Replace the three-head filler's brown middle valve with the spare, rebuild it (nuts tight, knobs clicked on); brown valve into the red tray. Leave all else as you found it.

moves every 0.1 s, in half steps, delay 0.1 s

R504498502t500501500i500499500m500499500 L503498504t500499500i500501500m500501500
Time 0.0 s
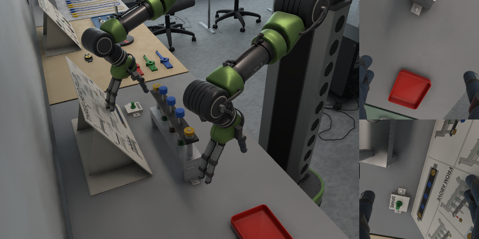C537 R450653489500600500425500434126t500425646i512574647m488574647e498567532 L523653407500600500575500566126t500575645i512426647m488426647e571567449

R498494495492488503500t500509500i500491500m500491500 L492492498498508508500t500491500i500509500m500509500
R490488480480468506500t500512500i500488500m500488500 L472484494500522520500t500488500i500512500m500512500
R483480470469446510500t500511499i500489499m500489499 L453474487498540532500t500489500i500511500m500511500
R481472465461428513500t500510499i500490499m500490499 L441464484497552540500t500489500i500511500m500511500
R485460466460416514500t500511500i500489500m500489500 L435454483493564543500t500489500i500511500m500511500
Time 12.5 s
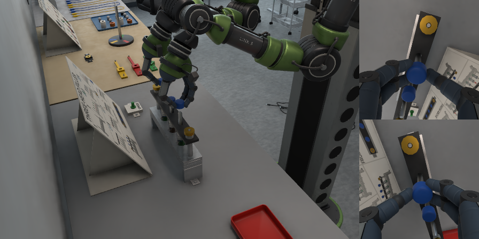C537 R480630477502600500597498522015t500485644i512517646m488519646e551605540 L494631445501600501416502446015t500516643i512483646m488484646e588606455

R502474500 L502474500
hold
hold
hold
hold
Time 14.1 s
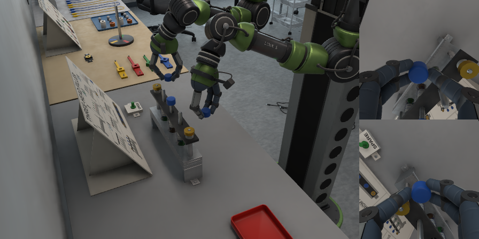C537 R484642503502600500600498494019t500482646i512518646m488519646e564608555 L514641445501600502437502422018t500519645i512483646m488484646e607608456

R516604601500532500500t500504498 L541616447498468500500
R518608597502532500500 L533616444498472500500i500504499m500503499
R517612593502530502500t500504499i500497499m500496499 L527618445500476500500
R514616584502528502500i500498499 L518618450500480500500t500496499
R513618572500524502500 L513614459500484502500i500503499
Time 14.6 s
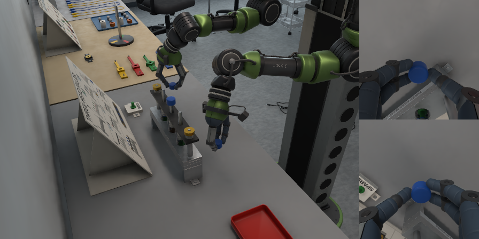C537 R486662522502600499596498473020t500482645i512518646m488519646e575608562 L521663435502600502455502411019t500519646i512483646m488483646e614608456

R510608554 L507600473
R508592533500510500500 L506580485
R506568519 L505558495
R505546509 L504538499
L502522500m500502500
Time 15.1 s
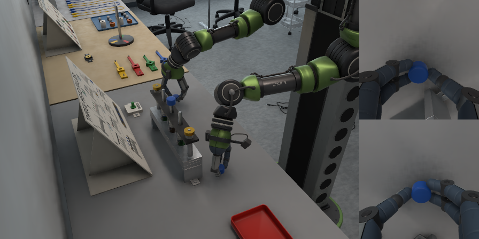C537 R488681532502600499593498462020t500482646i512519646m488520646e579607563 L522682429501600502461502408019t500519646i512483646m488483646e612608456

R502512500
hold
hold
hold
R500498500t500503499i500498500m500497499 Lt500497499i500503499
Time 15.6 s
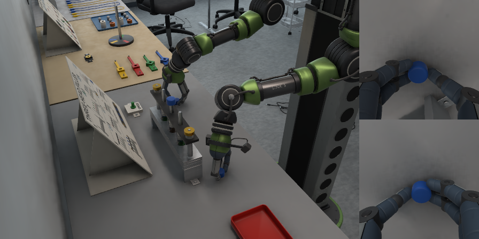C537 R488685532502600499592498462020t500482646i512519646m488520646e578607563 L522685429501600502461502408019t500519646i512483646m488483647e612608456

R500496500t500501500i500499500m500499500 L502498500t500499500i500501500m500501500
Rt500499500i500501500m500501500 L502496500t500501500i500499500m500499500
R502494500t500498500i500502500m500502500 Lt500502500i500498500m500498500
Rt500497500i500504500m500503500 Lt500504500i500497500m500496500
Rt500496500i500505500m500504500 Lt500504500i500496500m500495500
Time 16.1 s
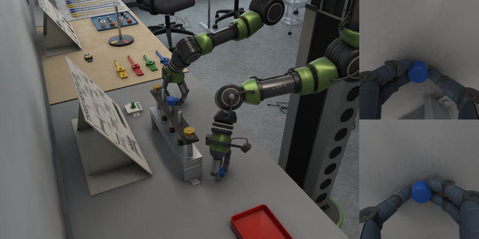C537 R488684532502600499592498462023t500481646i512520646m488522646e578607563 L522684429501600502461502408023t500521646i512481647m488481647e612608456

Rt500491500i500507500m500507500 Lt500508500i500492500m500491500
Ri500505500m500504500 Lt500506500i500493500
Rm500503500
hold
L502494500
L502474500
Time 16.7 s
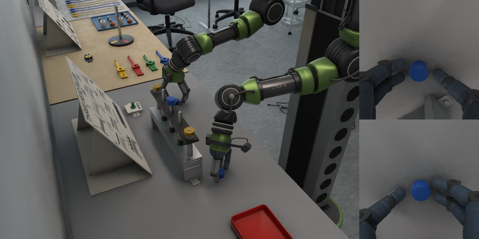C537 R488684532502600499592498462039t500471646i512527646m488528646e578607563 L522684429501600502461502408039t500529646i512473647m488472647e612608456

L501450504
L500418518
L498396536500502500500
L491384557500504500500
L483380572500506500500
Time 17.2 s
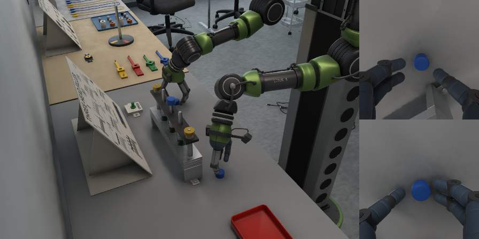C537 R488684532502600499592498462039t500471646i512527646m488528646e578607563 L522675431500600502461502408040t500529646i512472647m488472647e614608456

L474384583500508498500
L463386586500510498500
L453390585500510498500
L443392584502510500500
L430394578502512500500
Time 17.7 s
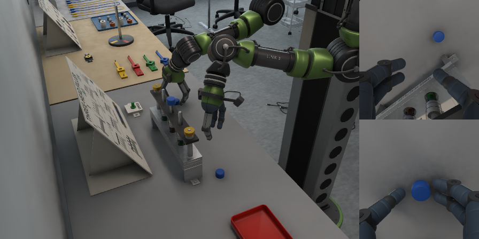C537 R488684532502600499592498462039t500471646i512527646m488528646e578607563 L517653445501600501457501410040t500529646i512472647m488472647e610608456

L419398571502512500500
L406404559500512500500
L397414548500512498500
L395434533500510500500
L403458522500510500500
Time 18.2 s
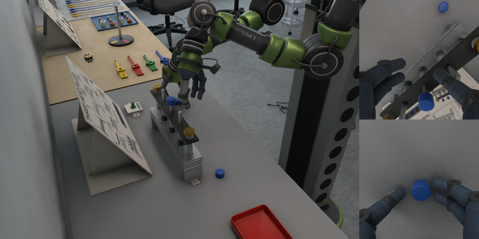C537 R488684532502600499592498462039t500471646i512527646m488528646e578607563 L501635458501600501450502413040t500529646i512472647m488472647e590606459

L430494512
L457526505
R502498500 L482544500
L494546499
L500532500
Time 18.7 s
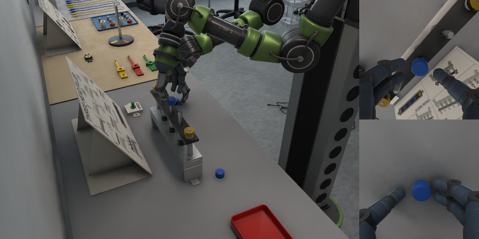C537 R488684532502600499592498462039t500471646i512527646m488528646e578607563 L488633461502600501446502416040t500529646i512472647m488472647e578602461

L502518500
hold
hold
hold
hold
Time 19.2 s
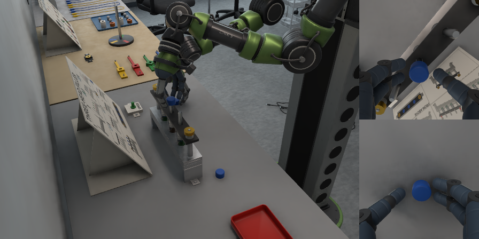C537 R488684532502600499592498462039t500471646i512527646m488528646e578607563 L487637461501600501446502416040t500529646i512472647m488472647e579603461

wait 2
Lt500494500i500505500m500506500
L502500498
Lt500494500i500505500m500506500
Lt500494500i500505500m500506500
Lt500494500i500505500m500506500
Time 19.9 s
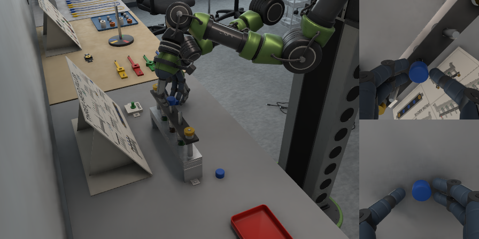C537 R488684532502600499592498462039t500471646i512527646m488528646e578607563 L487638461501600501446502416028t500523646i512477647m488478647e579603461

Lt500494500i500505500m500506500
Lt500499500i500505500m500501500
Lt500492497i500506498m500507498
Lt500476488i500517493m500519492
Lt500465479i500526487m500528486
Lt500471484i500522490m500524489
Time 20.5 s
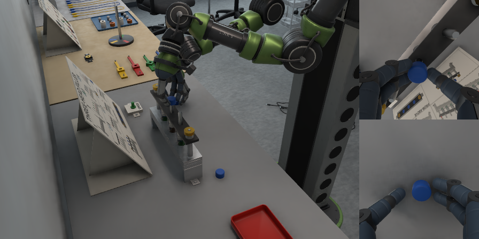C537 R488684532502600499592498462039t500471646i512527646m488528646e578607563 L488638461501600501446502416018t500518645i512482646m488482647e579603461

Lt500474487i500521491m500523490
Lt500474487i500522491
Lt500473486i500522490m500524489
hold
Lt500472485i500524490m500525489
Lt500471484i500524489m500526488
Li500525489
Lt500470483i500525488m500527487
Lt500469483i500526488
L502496498t500469482m500528486
Lt500468481i500527487m500529486
hold
Lt500467480i500528486m500530485
Li500529486
Lt500466479i500529485m500531484
L502496500i500530485
L502482500
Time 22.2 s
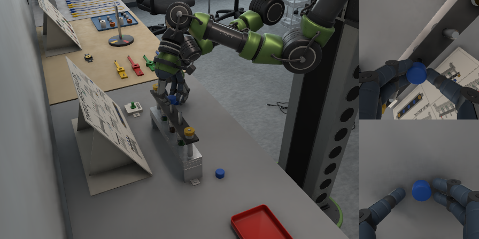C537 R488684532502600499592498462039t500471646i512527646m488528646e578607563 L487638461501600501446502416015t500516644i512483646m488483646e579603461

L502466500
L502460498
L502462498
L502468498500500500500
L502470500
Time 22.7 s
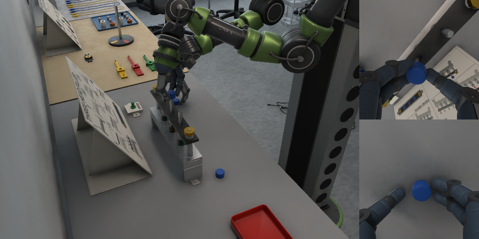C537 R488684532502600499592498462039t500471646i512527646m488528646e578607563 L487632461501600501446502416015t500515644i512483646m488483646e578602461

L504470500
L504468500
hold
hold
hold
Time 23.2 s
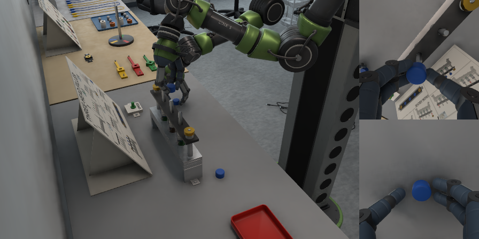C537 R488684532502600499592498462039t500471646i512527646m488528646e578607563 L488627461501600501446502416015t500515644i512483646m488483646e576602461

hold
hold
L508488497t500470484i500526488m500527487
L519482496500498500500t500476488i500522490m500523489
L542498489500494500500t500481492i500517493m500519492
L569528482500490500500t500487496i500513495m500514495
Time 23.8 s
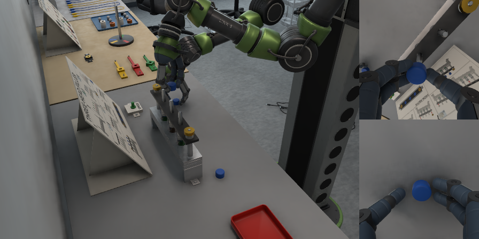C537 R488684532502600499592498462039t500471646i512527646m488528646e578607563 L489625460501600501447502415016t500516644i512483646m488483646e576602461

L588562477500488500500t500492498i500508497m500510497
L598586474500488500500t500493498i500507497m500508497
L598600474500488500500t500494498i500505498m500507498
L594610475500488500500t500494499i500504499m500506498
L589618479500488500500t500495499m500505498
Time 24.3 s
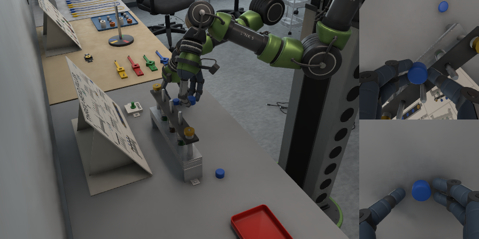C537 R488684532502600499592498462039t500471646i512527646m488528646e578607563 L504638456501600502453502412018t500518645i512483646m488483646e592606459

L583622480500488500500i500503499
L577628481500490500500m500504499
L568630484500490500500t500495498
L558634487500492500500
L548634490
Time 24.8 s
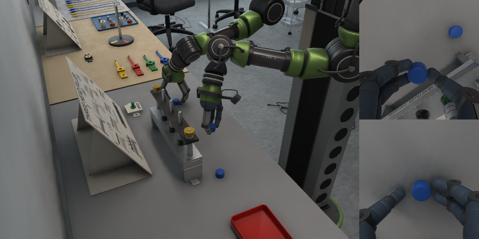C537 R488684532502600499592498462039t500471646i512527646m488528646e578607563 L519662453501600502459502409019t500518646i512482646m488482646e609608456

L533620492500496502500t500496499
L523600495
L512572497i500503499
L506548499
L502528500m500504499
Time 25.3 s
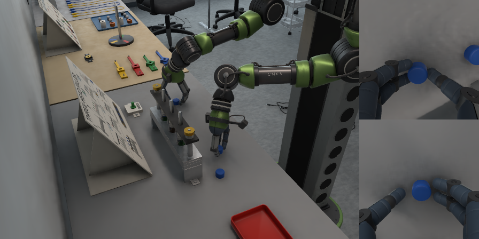C537 R488684532502600499592498462039t500471646i512527646m488528646e578607563 L524682451501600502462502408019t500519646i512482646m488483647e614608455

hold
hold
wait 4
L502498500t500498499i500501499m500502499
L502496500t500501500i500501500m500501500
Lt500502500i500499500m500498500
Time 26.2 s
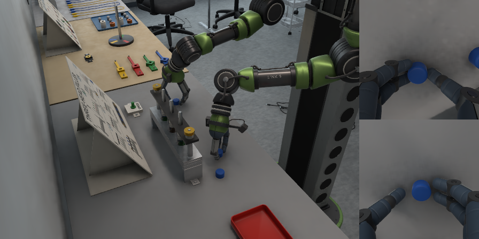C537 R488684532502600499592498462039t500471646i512527646m488528646e578607563 L524685451500600502462502408019t500519646i512482646m488482647e613608455

L502494500t500503500i500497500m500497500
L502496500t500503500i500495500m500496500
Lt500508500i500491500m500492500
Li500493501
hold
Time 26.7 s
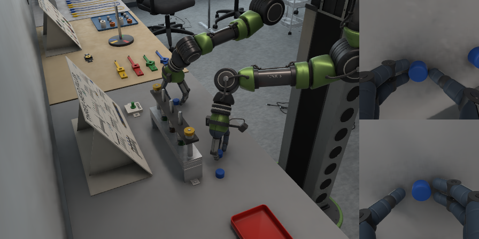C537 R488684532502600499592498462039t500471646i512527646m488528646e578607563 L524684451500600502462502408030t500524646i512477646m488477647e613608455

hold
Lm500499500
R502496500t500496499i500504500m500504500 L502494500t500503500i500496500m500496500
R502476500t500490499i500511500m500510500 L502474500t500510500i500489500m500489500
R502452498t500490500 L502448500
R499422490500496502500 L498412498500502500500
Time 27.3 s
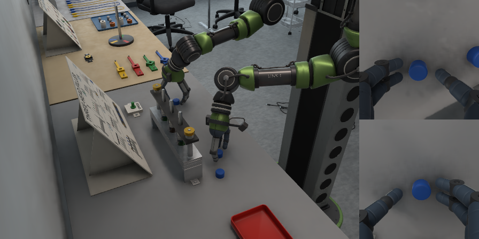C537 R488682532502600499592498462055t500463645i512535646m488535646e579607563 L524681451500600502462502408054t500536646i512465647m488465647e614608455

R497398477500490502500 L497384496500504500500
R491386459500482502500 L489366489500510500500
R485382442500474500500 L484358484500514500500
R481384427500468500500 L475358475500522500500
R478390417500462500500 L466360466500528500500
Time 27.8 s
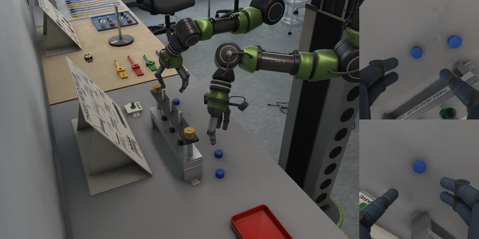C537 R486662524501600500596499473060t500461646i512538646m488538646e577607563 L521658449500600502456502410059t500539646i512462647m488462647e614608455

R475394410500460500500 L455368456498538500500
R474400404500456500500 L446376449498544500500
R474406400500454502500 L441394442498550502500
R473412396500452502500 L437414438498552502500
R474428398500454502500 L437446436498554502500
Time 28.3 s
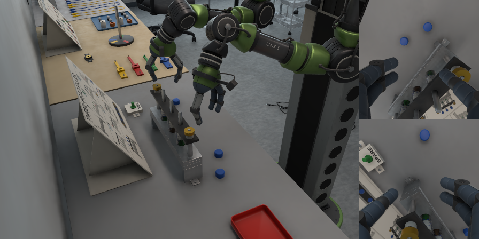C537 R481645508500600500600500497060t500461646i512538646m488538646e568608558 L512637441501600501436501424059t500539646i512462647m488462647e607608456

R475446406500458500500 L439476440498550502500
R483480427500468500500 L454518452498540502500
R488510452500478500500 L468550468500528502500
R495530475 L484562482500516502500
R499536490 L495556493
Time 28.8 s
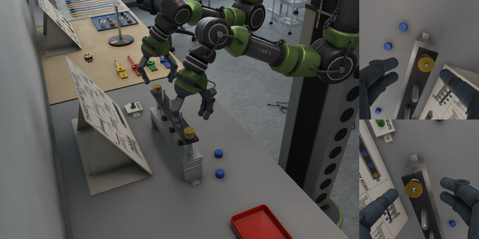C537 R476639493500600501598500520060t500461646i512538646m488538646e558607550 L502637431501600500417501444059t500539646i512462647m488462647e598607454

R502528498 L500538498
hold
hold
hold
hold
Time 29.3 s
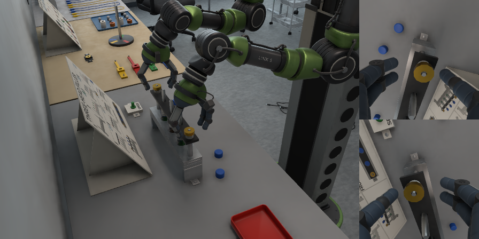C537 R476643493500600500598500522060t500461646i512538646m488538646e558608550 L502643431500600500416500446059t500539646i512462647m488462647e600607454

hold
L502498502
hold
hold
L500498504
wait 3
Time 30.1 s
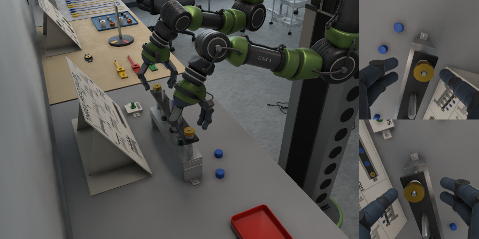C537 R476643493500600500598500522060t500461646i512538646m488538646e558608550 L502643431500600500416500446059t500539646i512462647m488462647e599607454

hold
R510498501498500500500 L510500503
R520498500 L521500507498500500500
R538498485 L543500497
R554498472 L563500492
R569498482 L572500507
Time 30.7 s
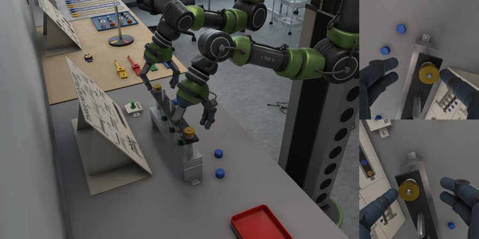C537 R479643492500600500598500522060t500460646i512538646m488538646e560608551 L505643431500600500416500446060t500539646i512462647m488462647e602608454

R572498507t500501500 L567500532
R555498543 L537500559
R524500569t500506499 L501500573t500492499
R479500570t500506499 L460498560t500492499
R443502553 L429498539t500491499
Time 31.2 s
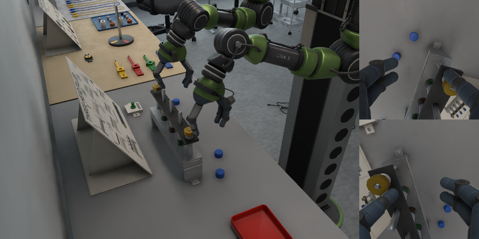C537 R490643493500600500597501523058t500463645i512538646m488538646e566608556 L514643434500600499418500443061t500541645i512462647m488462647e612608456

R428502509 L428498493
R438504464t500496501 L452502450t500505501
R476500435t500493501 L498502431t500508502
R521498426t500491501 L540502436t500510502
R560496451t500495501 L572502468t500508501
